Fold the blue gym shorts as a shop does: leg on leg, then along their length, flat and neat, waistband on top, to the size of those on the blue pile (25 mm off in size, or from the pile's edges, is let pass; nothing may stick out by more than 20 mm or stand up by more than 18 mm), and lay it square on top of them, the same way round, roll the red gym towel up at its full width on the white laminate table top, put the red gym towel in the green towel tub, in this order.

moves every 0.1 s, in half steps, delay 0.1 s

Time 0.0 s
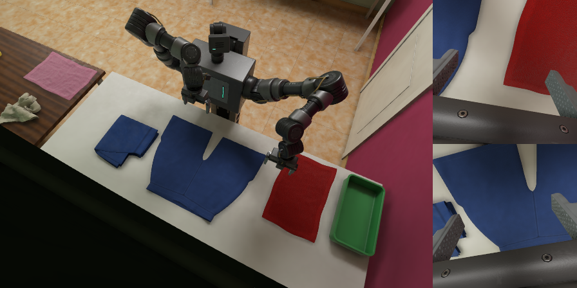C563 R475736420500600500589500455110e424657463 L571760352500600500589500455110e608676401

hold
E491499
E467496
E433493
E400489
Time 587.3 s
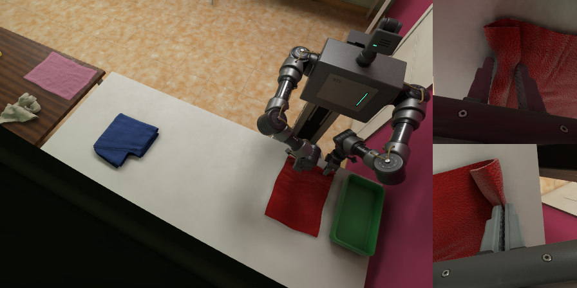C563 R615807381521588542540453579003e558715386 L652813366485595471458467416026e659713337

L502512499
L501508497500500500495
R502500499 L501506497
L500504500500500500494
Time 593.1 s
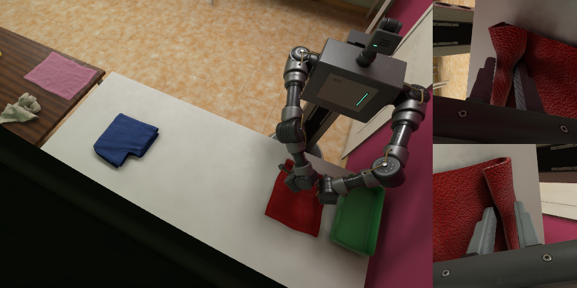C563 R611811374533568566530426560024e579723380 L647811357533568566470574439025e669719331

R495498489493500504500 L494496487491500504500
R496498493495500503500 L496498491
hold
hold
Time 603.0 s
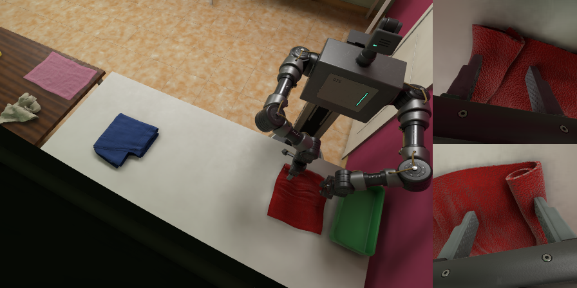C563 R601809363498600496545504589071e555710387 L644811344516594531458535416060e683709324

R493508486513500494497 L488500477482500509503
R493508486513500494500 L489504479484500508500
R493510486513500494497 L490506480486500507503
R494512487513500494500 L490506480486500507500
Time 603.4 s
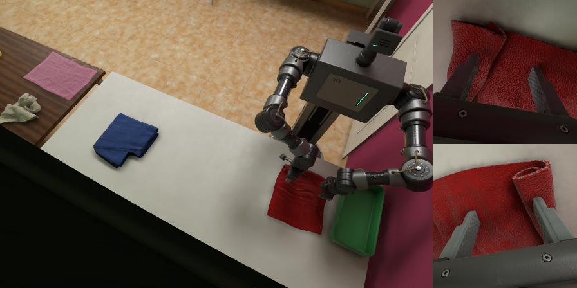C563 R600811359503600507545493589066e556712387 L642812339510598518456520412067e685707323

R495512489513500494500 L490506480487500506500
R496508493 L494504487
R498504496504500498500
hold
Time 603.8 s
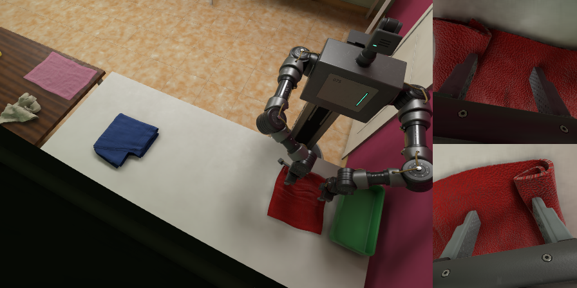C563 R599812358506599513544486589066e557714386 L640812336507599513456514412067e685707323

R498500501
hold
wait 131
L501496502498500501494
L501478506490500507500
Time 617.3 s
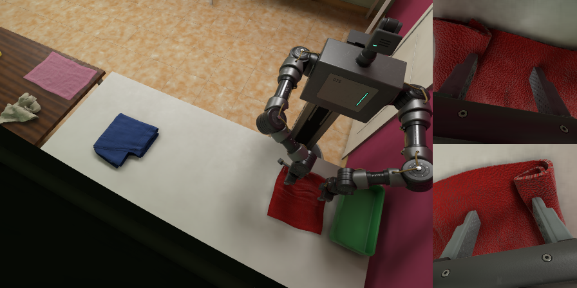C563 R599812358506599513544486588066e557714387 L640812336507599513456514412067e685707323

L504460516483500511488
L510462533479500511500e513460498
L516474550476500510493e497472504
Re499496498 L516482559477500512500e487484504
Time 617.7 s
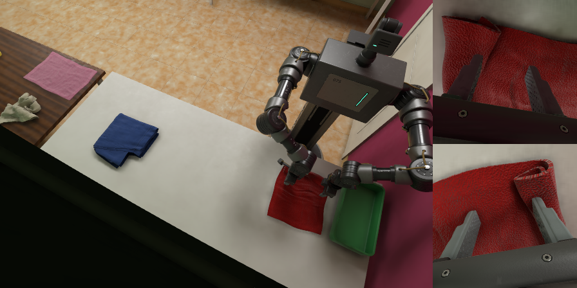C563 R599812358506599513544485588066e557714387 L641807339501600503455503411055e689702322

L516488559477500512500
L514496549479500511500
L514510545480500510496
L513514540479500508500
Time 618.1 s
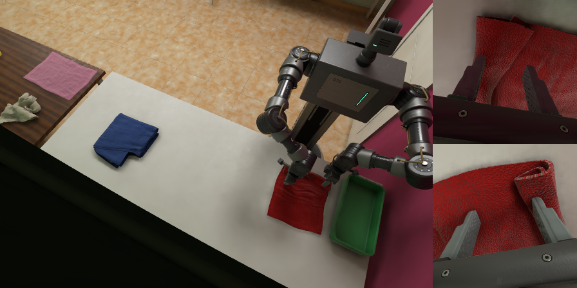C563 R599812358506599513544486588066e557713386 L645804352492598484456482412044e681701325

L510518538480500510500
L506530526484500508500
L503540514487500506500
L501536502491500504500
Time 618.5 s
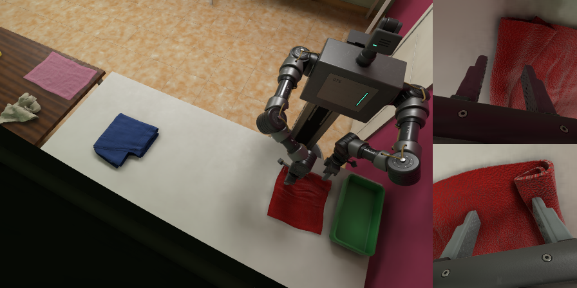C563 R599812358506599513544486588066e557713386 L647808358486595473457470415044e671706329

L500522496
L497512495
L498510496500500500492
L498508496
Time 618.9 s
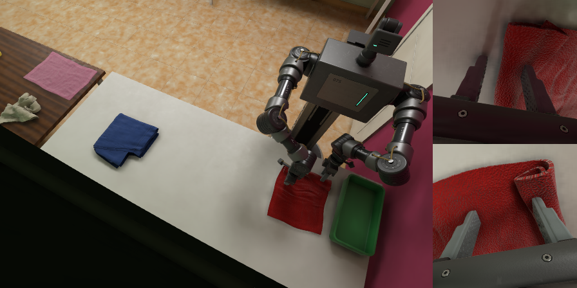C563 R599812358506599513544486588066e557713386 L646814358484594469458465416044e668712331

L501506497500500500485
L500504496498500501500
L499502498
hold
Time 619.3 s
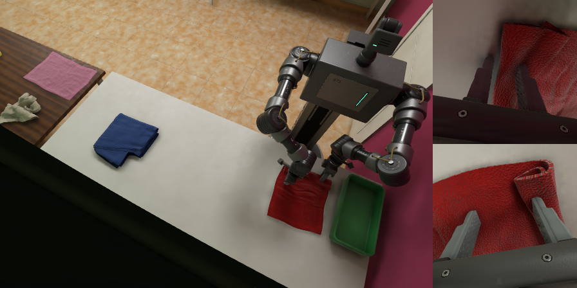C563 R599812358506599513544486588066e557713386 L646815357484594469458465416029e668713331

hold
L499504498498500501493
hold
hold
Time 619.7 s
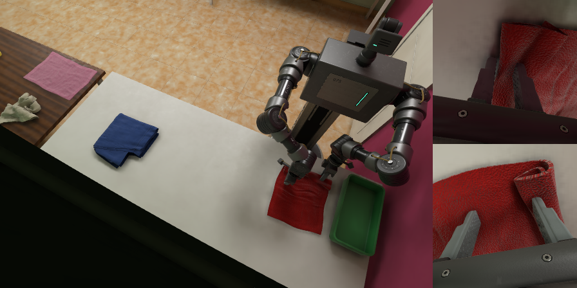C563 R599812358506599513544486588066e557713386 L646815357484593468458464417022e668713331

L500502500500500500490
L500504500500500500490
hold
hold
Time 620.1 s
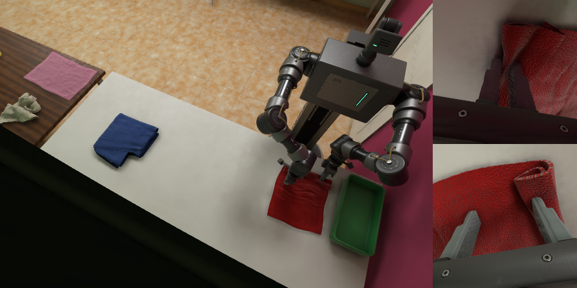C563 R599812358506599513544486588066e557713386 L646815357484593468458464417012e668714331

L501500502502500499496
L501500502504500498500
L501500502504500498500
L500500500504500498500
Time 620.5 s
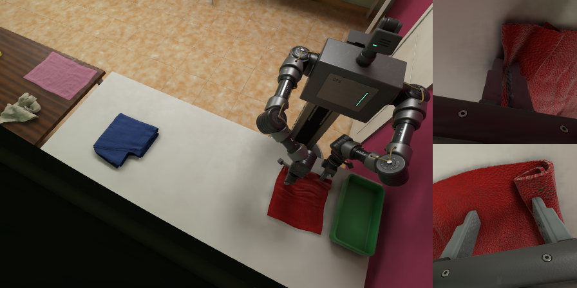C563 R599812358506599513544486588066e557713386 L646815357484594469458465416008e669714330

L500498500505500497500
L500498500505500497500
L500498500504500498500
L500500500
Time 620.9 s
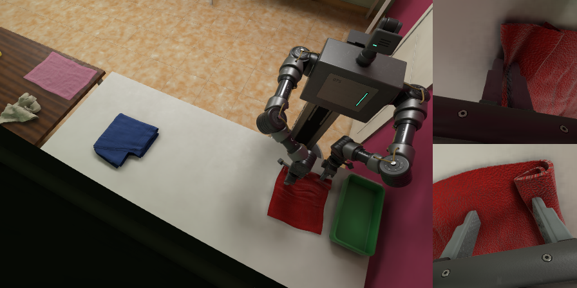C563 R599812358506599513544486588066e557713386 L646815357486595472457469415008e671713329

hold
hold
R505478506491500504494 L500498500511500495500e523490488
R509460513482500509489 L502496499521500489500
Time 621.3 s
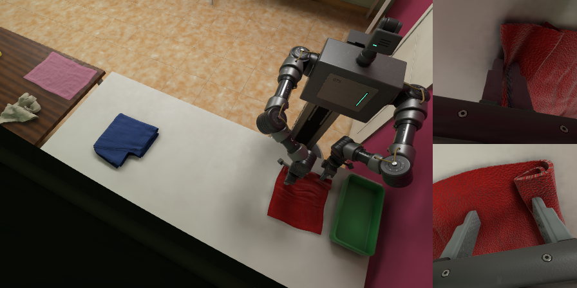C563 R599811358505599511544488589066e557712387 L646815357487596474457472414008e673712329

R513460522477500512500 L501494497527500487500
R516474528477500512495 L500494500527500487500
R518484531477500512500 L498494501527500487500
R518486531477500512500 L498494501527500487500
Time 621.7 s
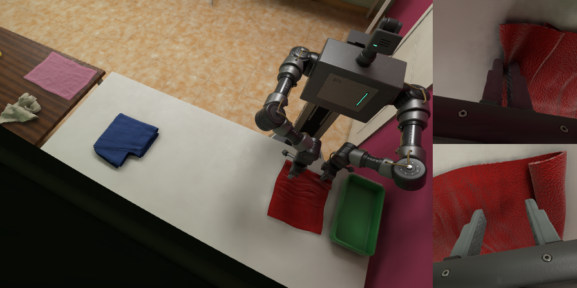C563 R602805362498600496545504589050e555708388 L646814357496599490456489411008e680710325

R518496527479500511500 L499494498528500488500
R515506521482500509500 L499494498528500488500e519492493
R514512520486500507500 L501494497527500487500
R512514519486500507497e536508482 L499494498525500487500
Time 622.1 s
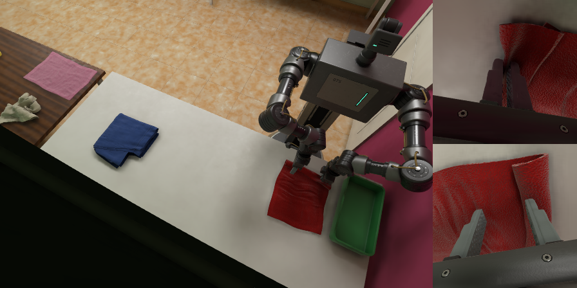C563 R605805368490598481544521587050e560707385 L646812357506599512455513411007e685708323

R509528513482500509500e544518480 L498496501516500492495
R505538506480500510500
R501536502487500506500
R499524498
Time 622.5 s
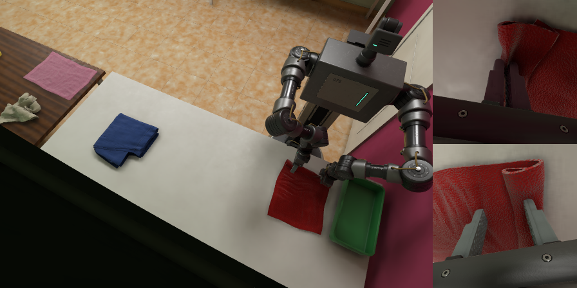C563 R607811370485594470542533584047e566711383 L646812357509598519456521413005e685708323

R496518497 L500500500
R496518497500500500493
R496520496
R494516492497500504495
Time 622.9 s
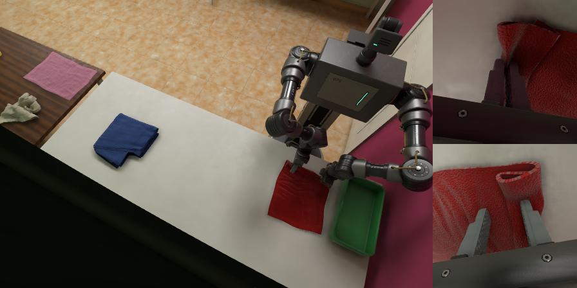C563 R607813370485594470542533584039e567714383 L646812357509598518456521413005e685708323

R493518490
R493516490496500502494
hold
R495516494496500502495
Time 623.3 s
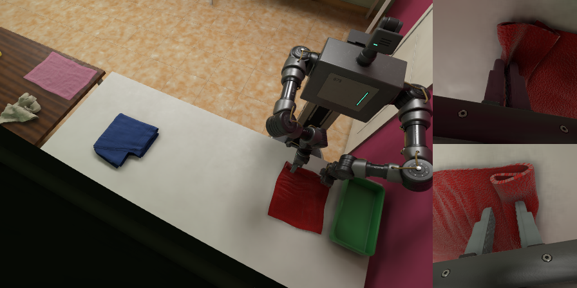C563 R607813369485594469542534584027e567714382 L646812357509598518456521413005e685708323

hold
R496514496498502501495
R496516497500502500500
R496514497500500500494
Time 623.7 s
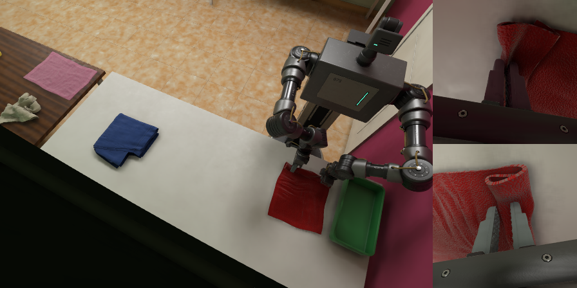C563 R607813369485594468542535584016e567715382 L646812357509598518456521413005e685708323

R497514499503500501500
R497512499
R497512499504500498500
R498512501504500498500
